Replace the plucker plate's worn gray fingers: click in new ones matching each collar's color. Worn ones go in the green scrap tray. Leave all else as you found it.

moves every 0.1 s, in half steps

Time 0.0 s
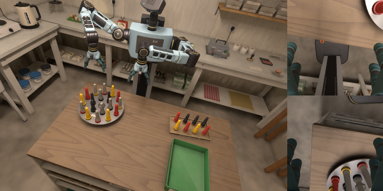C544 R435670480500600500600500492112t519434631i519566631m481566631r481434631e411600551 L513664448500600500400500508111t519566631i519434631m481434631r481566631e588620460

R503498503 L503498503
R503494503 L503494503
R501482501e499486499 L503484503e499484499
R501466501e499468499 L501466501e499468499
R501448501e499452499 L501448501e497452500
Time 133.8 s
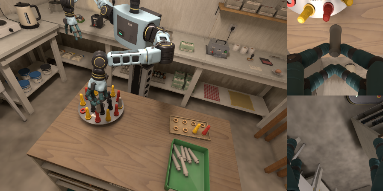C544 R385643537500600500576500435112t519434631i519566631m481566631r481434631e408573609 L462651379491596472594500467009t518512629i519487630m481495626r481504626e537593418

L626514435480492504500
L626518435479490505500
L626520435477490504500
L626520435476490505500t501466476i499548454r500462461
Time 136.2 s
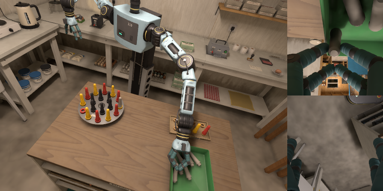C544 R385643537500600500576500435112t519434631i519566631m481566631r481434631e407573609 L565688320491568428599501489015t519515629i519483630m481492627r481507627e572612427

Lt500503500
Lm500496500r500504500
Lt500502501i500498500m500492502r500508502
Lt500503501i500498500m500491503r500509503
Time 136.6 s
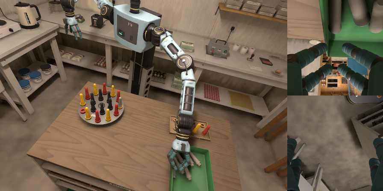C544 R385643537500600500576500435112t519434631i519566631m481566631r481434631e407573609 L564688320491568427599501489021t519518630i519481630m481486628r481513628e571613427

Lt500503501m500492503r500509503
Lt500503501i500498500m500494502
L499496504i500499501
L503478506m500498501r500502501
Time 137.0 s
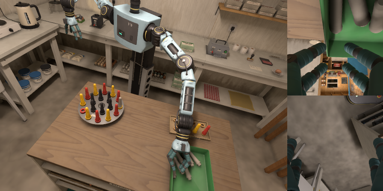C544 R385643537500600500576500435112t519434631i519566631m481566631r481434631e407573609 L564688320491568428599501489026t519521631i519479631m481480630r481520630e571613427

L507456510
L529444530506496500500
L554446556513492501500r500501500
L579456579520488502500
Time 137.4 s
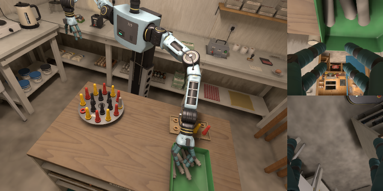C544 R385643537500600500576500435112t519434631i519566631m481566631r481434631e407573609 L570680325493571430600501492026t519521631i519479631m481479631r481521631e578608431

L591466590526486502500
L595472594530484503500
L598478594535482503500
L598482594537480504500
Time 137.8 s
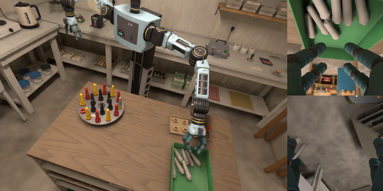C544 R386642537500600500576500435112t519434631i519566631m481566631r481434631e407573609 L586676340498582443600503501026t519521631i519479631m481479631r481522631e591607443

L598486594538480503500
L598490594538480503500
L600494596540480504500
L600498596538480503500
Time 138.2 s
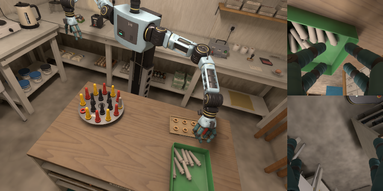C544 R385643537500600500576500435112t519434631i519566631m481566631r481434631e407573609 L602675355502592461599503514026t519521631i519479631m481479631r481522631e596607451

L600500596535482503500
L595502591531484502500e512500525
L589504586527486503500e511500521
L572506572521490501500e509504514
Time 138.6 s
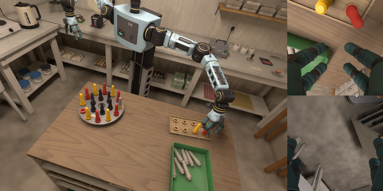C544 R385642537500600500576500435112t519434631i519566631m481566631r481434631e407573609 L618676370504597478597502523026t519521631i519479631m481479631r481522631e599607455

L556508557516492501500
L534506534
L518504519
hold
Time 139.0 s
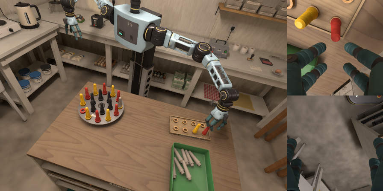C544 R386642537500600500576500435112t519434631i519566631m481566631r481434631e407573609 L624677376504598483597501526026t519521631i519479631m481479631r481522631e599607457

hold
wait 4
L497498503
hold
L497498503
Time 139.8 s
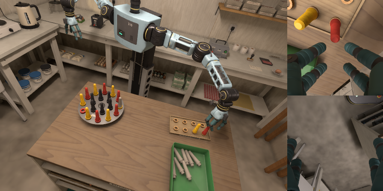C544 R386642537500600500576500435112t519434631i519566631m481566631r481434631e407573609 L624677376504598483597501526026t519521631i519479631m481479631r481522631e600607457

hold
hold
L499514504
L499530504
L499542504
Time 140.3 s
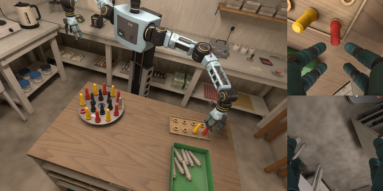C544 R386642537500600500576500435112t519434631i519566631m481566631r481434631e407573609 L624680376504598483597500526026t519521631i519479631m481479631r481522631e599607457

L500542503t499494500i500507500m500506500r500494500
L500534503t499496499i500505498m500504499r500496499
L499524501t500489496i500518493m500517494r500483494
Lt500496500i500505500m500504500r500496500
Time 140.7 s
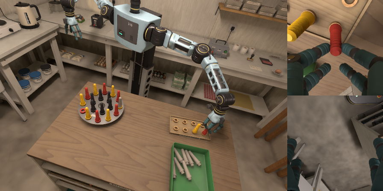C544 R386642537500600500576500435112t519434631i519566631m481566631r481434631e407573609 L623686376504598483597501526012t519515629i519487629m481489629r481512628e599608455

Lt500503501i500497501m500501501r500498501
Lm500499503r500501503
Lm500502501r500498501
Lt500494498i500509497m500507497r500493497
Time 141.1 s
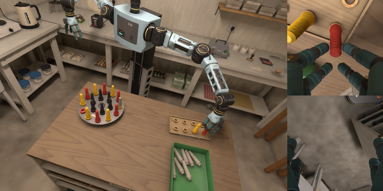C544 R386642537500600500576500435112t519434631i519566631m481566631r481434631e407573609 L624686376504599483597501526018t518518631i519483631m481489631r481511631e598608455

L500498503t500483493i500525488m500522488r500478488
Lt500499501i500500501m500500501r500500501
Lt500493497i500512495m500509496r500491496
L500480503t500483492i500526486m500523486r500477486
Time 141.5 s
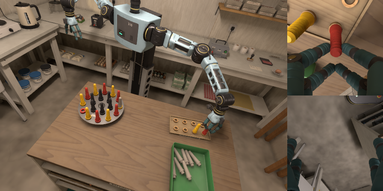C544 R386642537500600500576500435112t519434631i519566631m481566631r481434631e407573609 L624686376504598483597501526012t518515630i519487630m481494629r481506629e598608455

L499452501t500475486i500536475m500532475r500468475
L489420503t500477487i500535476m500531476r500469476e514488524
L473392505t500477488i500536476m500531476r500469477e517482535
L451380509500502500500e518482536
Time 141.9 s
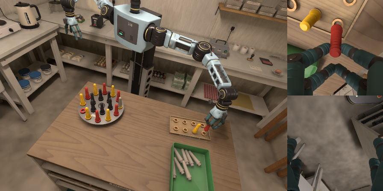C544 R386642537500600500576500435112t519434631i519566631m481566631r481434631e407573609 L622676377504599483597501526009t518513629i519488630m481495628r481505628e600606458

L428382510500504500500
L401406512500506500500
L379438513500508500500
L363464515500510500500
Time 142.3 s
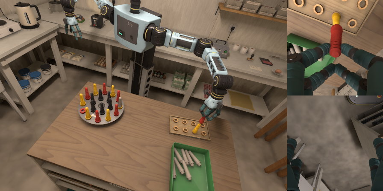C544 R386642537500600500576500435112t519434631i519566631m481566631r481434631e407573609 L605659378504598483597500522009t518513629i519488630m481495628r481505628e602603464

L356478516500512500500e501498501
L353484516501514501500e498502496
L352484518501514501500e495504485
L352486518500514503500
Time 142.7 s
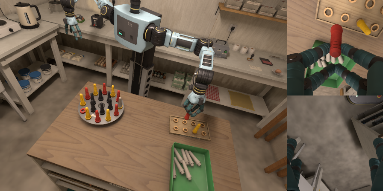C544 R385642537500600500576500435112t519434631i519566631m481566631r481434631e407573609 L585656381503598482599499516009t518513629i519488630m481495628r481505628e602602464

L352486518500514503500
L352488518500516503500
L352488518501516501500
L352488518501518501500
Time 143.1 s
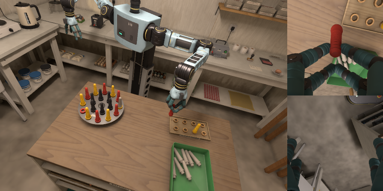C544 R385643537500600500576500435112t519434631i519566631m481566631r481434631e407573609 L557654384502598482600500507009t518513629i519488630m481495628r481505628e600602458

L353488516501518501500
L355490518501518501500
L355490518500518503500
L355490518500516503500
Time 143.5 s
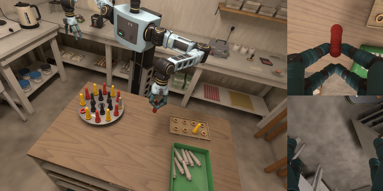C544 R385643537500600500576500435112t519434631i519566631m481566631r481434631e407573609 L536653386500598483600500498009t518513629i519488630m481495628r481505628e593602446

L355490518500516503500
L356492519499518501500
L356492519500518500500
L356492519500518500500
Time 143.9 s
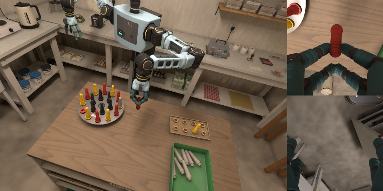C544 R385643537500600500576500435112t519434631i519566631m481566631r481434631e407573609 L509651389498598483599500487009t518513629i519488630m481495628r481505628e581604433

Re501500501 L358492518501516501500t500478489i500536475e397502431
L358494518500516503500e392498440
L358494518499516501500e386496449
L358496518499516501500e380498456
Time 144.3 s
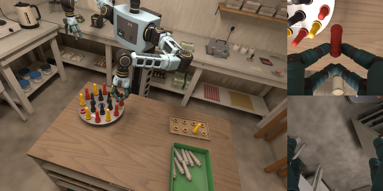C544 R385643537500600500576500435112t519434631i519566631m481566631r481434631e408573609 L485650392497599484598500478009t518514629i519488630m481495628r481505628e563604422

L356498516499516501500
L356502516499514501500
L358504518499514501500
L358504518499512501500
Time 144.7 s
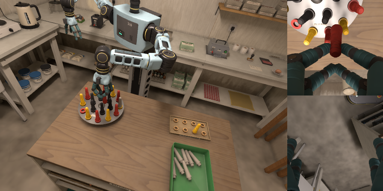C544 R385643537500600500576500435112t519434631i519566631m481566631r481434631e408573609 L464651394496599484596499471009t518514629i519488630m481495628r481505628e541604418

L358506518497512503500
L363522518499510504500
L370544516499510504500
L393570512499508501500
